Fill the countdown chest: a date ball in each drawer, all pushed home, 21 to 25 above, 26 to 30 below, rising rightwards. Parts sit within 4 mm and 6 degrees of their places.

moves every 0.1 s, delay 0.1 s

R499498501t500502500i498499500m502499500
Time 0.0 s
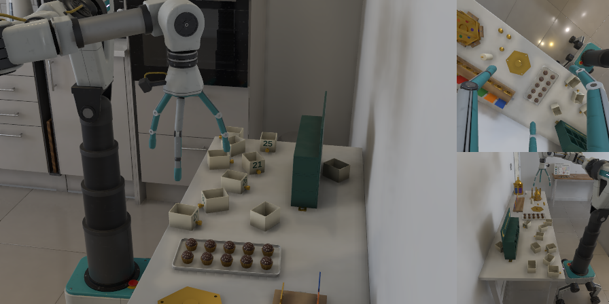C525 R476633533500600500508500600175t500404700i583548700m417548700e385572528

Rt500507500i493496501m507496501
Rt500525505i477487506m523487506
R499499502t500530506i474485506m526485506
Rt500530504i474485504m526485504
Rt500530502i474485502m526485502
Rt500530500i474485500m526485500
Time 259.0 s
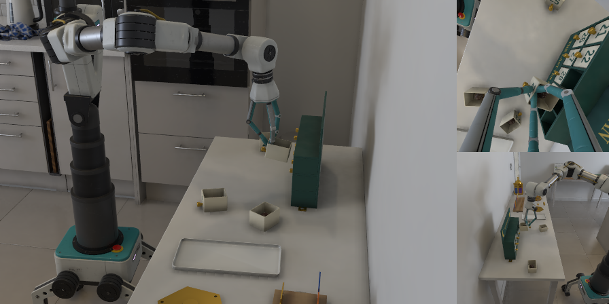C525 R528680655511599505597490476000t500495697i503504699m497504699e439585612

hold
R499499501499500499500
R498500501499501496500
R497501501498501492500
R496502501498500487500
R495503502497500484500
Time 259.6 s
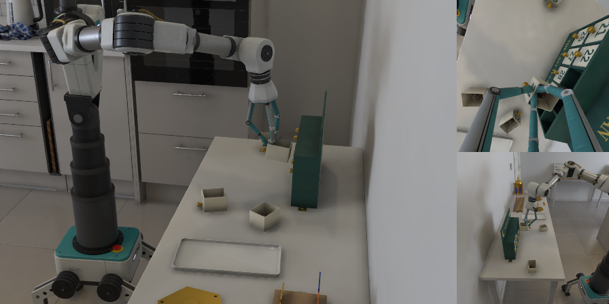C525 R528680654516599503596485476000t500495697i503504699m497504699e438585610

R496503502498500487500
R497501503
hold
hold
hold
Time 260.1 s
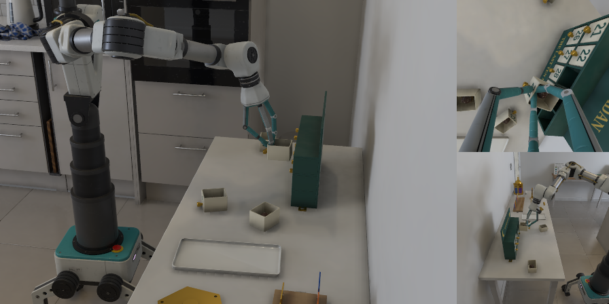C525 R528681654529596502593472476000t500495697i503504699m497504699e433586605

hold
R500496500501500506500
R501494500502500512500
R503493501502499514500e519494519
R502494502502499513500
hold
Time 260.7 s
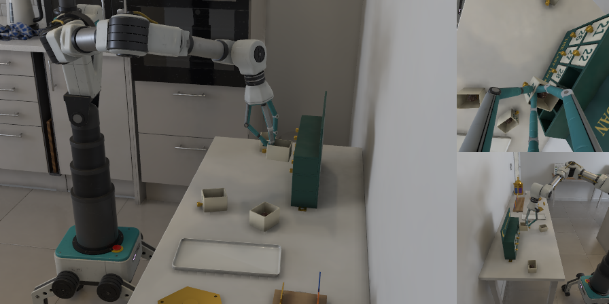C525 R528680654520598503595481476000t500495697i503504699m497504699e436585608

R499497502501500504500
hold
hold
hold
hold
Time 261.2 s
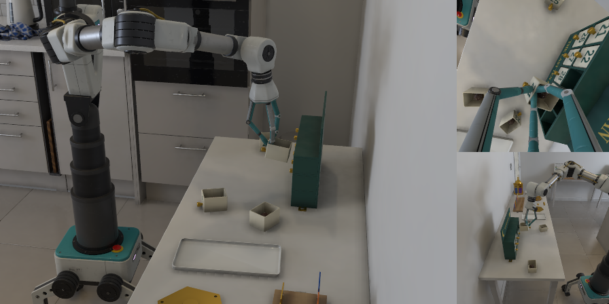C525 R528680655513599505597489476000t500495697i503504699m497504699e439584611

R498499500499500496500
R497500501498500493500
R496502501497500488500
R496503502497500485500
R496502502498500487500e483510482
hold
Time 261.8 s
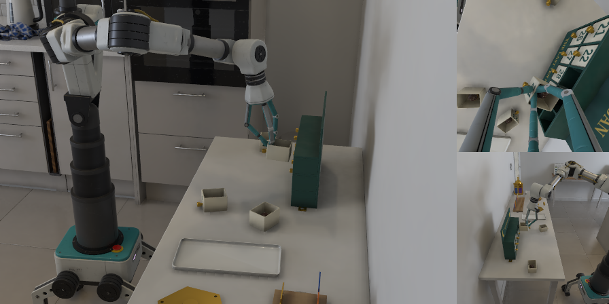C525 R528681654523597502595478477000t500495697i503504699m497504699e435584607

hold
R500499502
hold
hold
R500496501501500507500
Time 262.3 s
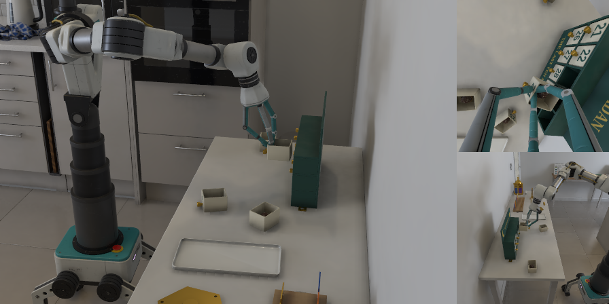C525 R528681654530595502593471477000t500495697i503504699m497504699e433586605

R501494500502500513500
R503493501503500515500
R502494503503500513500
R500496503502499509500
hold
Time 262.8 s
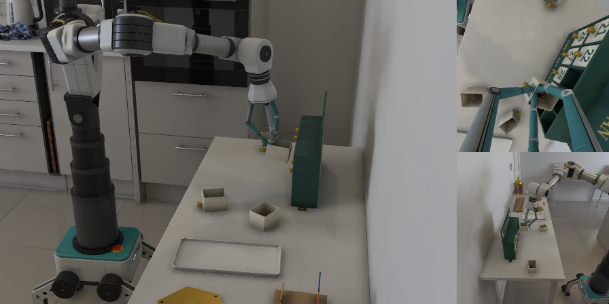C525 R528680654514599504596487476000t500495697i503504699m497504699e438585610

hold
R499498501499500499500
R499499501499501496500
R498500501498501492500
R497503500498500487500e484500485
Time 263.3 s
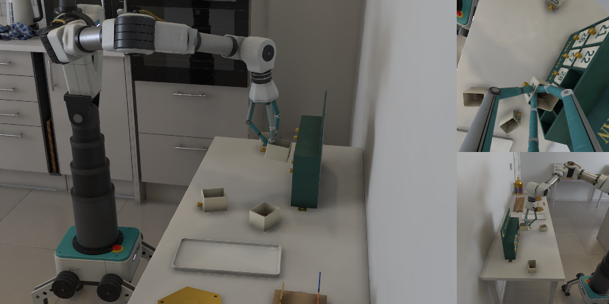C525 R528680655514599504596487477000t500495697i503504699m497504699e439585611

R495504501497500484500
R495503502498500487500
hold
R499499503
hold
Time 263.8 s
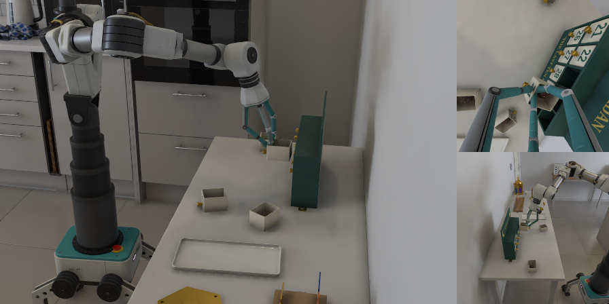C525 R528681654530595502593471477000t500495697i503504699m497504699e433585605

hold
hold
hold
R500496500502500505500
R501494500503500510500
R502494500503499510500
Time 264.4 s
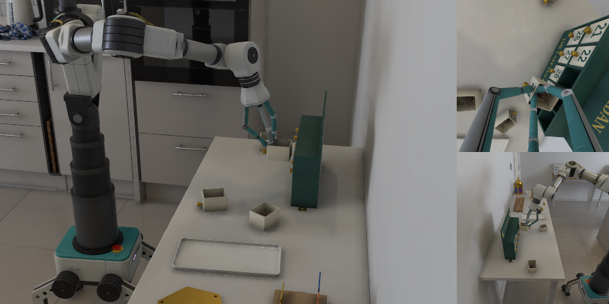C525 R528681654527596503594474476000t500495697i503504699m497504699e433585605

R501497502501500505500
R501503502497503492500
R502507505494506482500e487517484
R502507506495506481500
R503504506
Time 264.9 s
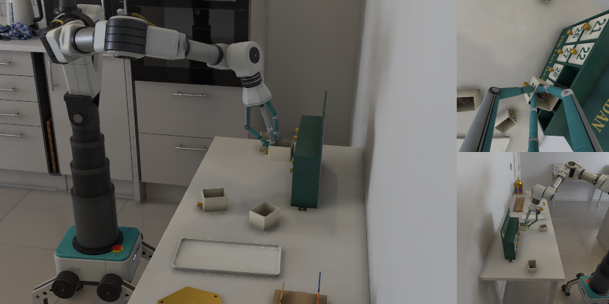C525 R530682654532595499591469474000t500495697i503504699m497504699e434586606

R503503506499502494500
R502505507
R501505506
R502501502500500501500
R506495497502498507500
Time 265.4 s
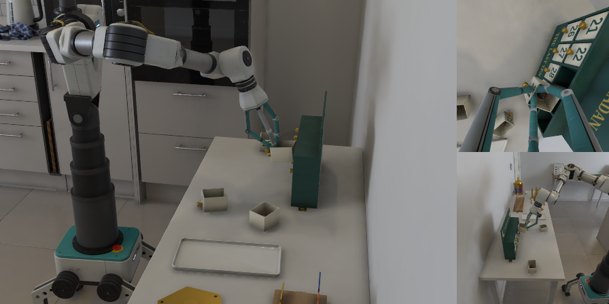C525 R532684656539592497588462472000t500495697i503504699m497504699e434590605

R510490494503496512500
R515489492503492511500
R516491491502489507500
R511495492
R506497496501495501500
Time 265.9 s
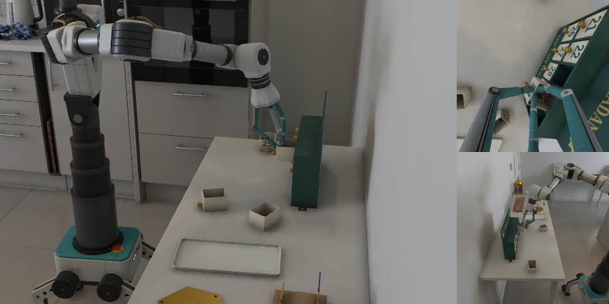C525 R536682654528596503594473479000t500495697i503504699m497504699e437589608

hold
hold
hold
hold
R509498498499500500500
R518498496e512500512
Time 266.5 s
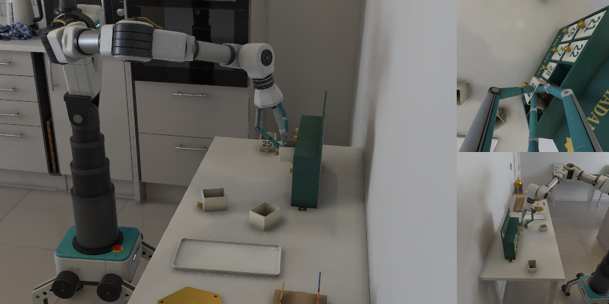C525 R537681653527596504595474482000t500495697i503504699m497504699e438589609

R518498497e513502512
Re507501507
hold
hold
hold
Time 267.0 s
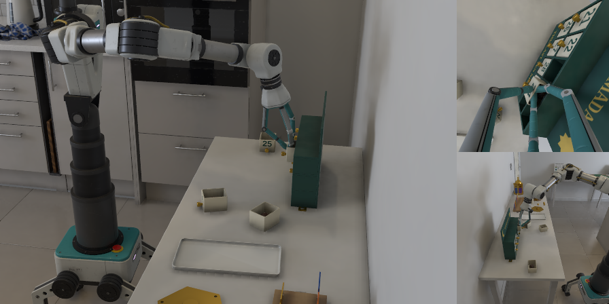C525 R542681652527596504595474482000t500495697i503504699m497504699e441589612

hold
Rt500487499i505500500m496500500
Rt500490498i505500501
Rt500492497i504501501
Rt500488500
Rt500492502
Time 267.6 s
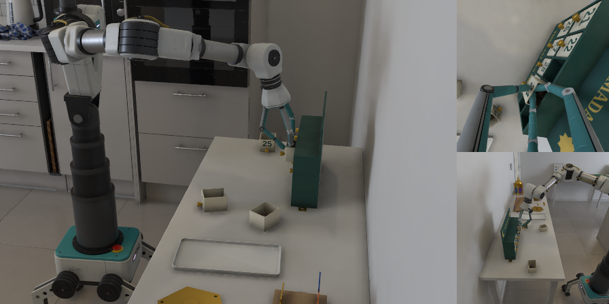C525 R543681652527596504595474482007t500486695i507504699m493504699e441589612

Rt500497503
hold
Rt500502501
Rt500501501
hold
hold
